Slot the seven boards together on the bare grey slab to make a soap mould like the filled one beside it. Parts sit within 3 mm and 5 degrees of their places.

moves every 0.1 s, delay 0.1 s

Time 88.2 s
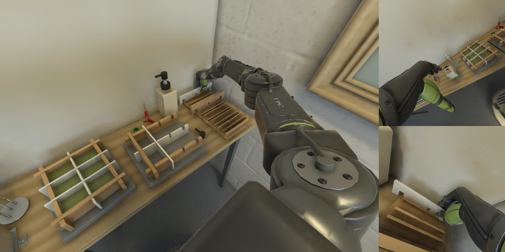C548 R517633441492599511441486579004t515535625i524553626m507553625r490541566l478539559e550569346 L413541231500600499565500424096t515512623i521394624m504394625r487393622l472396602e410518143 E459547

R500495499t501513496i499497498m499494498r500500497l501500497
R500490500i499496498m499494497
R500480500i499495498m500493497r500500497
R500470499r500500497l501500498
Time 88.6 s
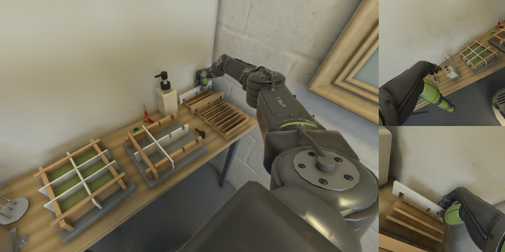C548 R517629441492599511440486579002t515536624i524553625m506553625r490541562l479539556e552567346 L413541231500600499565499424096t515512623i521394624m504394625r487393622l472396602e409518143 E459547

R500460499l501501498e514475501
R501457497500499500500r500500497l500501498
R502461492500496500500
R504469485499493500500t501512496r500501497l500500498
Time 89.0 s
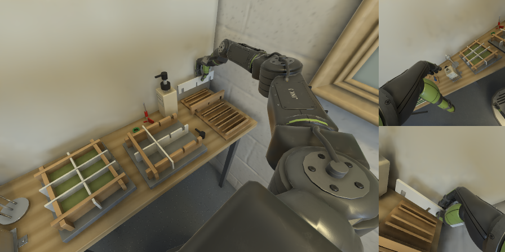C548 R518613439492599511439486578002t515536624i524553625m507552625r490541559l479540554e559557346 L413542231500600499565499424096t515512623i521394624m504394625r487393622l472396602e409518143 E459547

R507479475500489500500
R509489466500484500500r500501498l500501498
R510495461499482500500
R510497460499481501500
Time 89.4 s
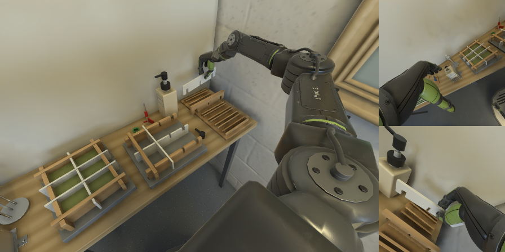C548 R521607426490599508424487563002t515536624i524553625m507552625r490542557l478541552e574555340 L413541231500600499565499424096t515512623i521394624m504394625r487393622l472396602e409518143 E459547

R510497460499481501500r499501499l500501499
R508497461499481500500
R502498462499480500500
R495498464499480500500
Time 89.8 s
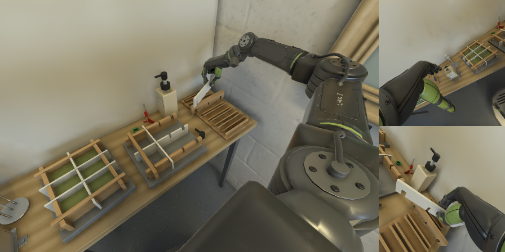C548 R524607409488599504409487539002t515536624i524553625m507552625r490542556l478542551e584555334 L413541231500600499565500424096t515512623i521394624m504394625r487393622l472396602e409518143 E459547

R487498466499481500500
R481498468499481500500
R479498470499481500500
R478498470499481500500e496498504
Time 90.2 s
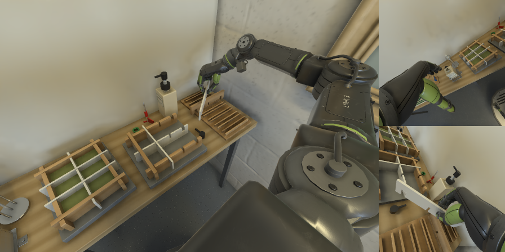C548 R517606395488599500401488511002t515536624i524553625m507552625r490542556l478542551e585555333 L413541231500600499565500424096t515512623i521394624m504394625r487393622l472396602e409518143 E459547

R477498469499481500500e495497505
R476497470499481500500
R473497471499481500500
R467497472499481500500
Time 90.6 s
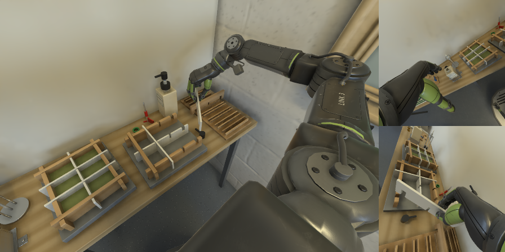C548 R506605382488599495402488483002t515536624i524553625m507552625r490542556l478542551e582554336 L413541231500600499565500424096t515512623i521394624m504394625r487393622l472396602e409518143 E459547

R463498474499481500500
R460498474499481500500
R459498475499482500500e468499516
R460499475499483500500
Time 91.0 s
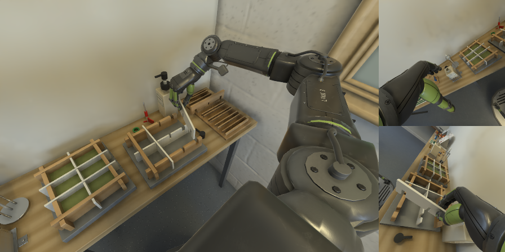C548 R489605371490599490411487456001t515536624i524553625m507552625r490542556l478542551e570555342 L413541231500600499565500424096t515512623i521394624m504394625r487393622l472396602e409518143 E459547

R468504480499485501500
R477512485500489501500
R487518492500494500500
R496520497
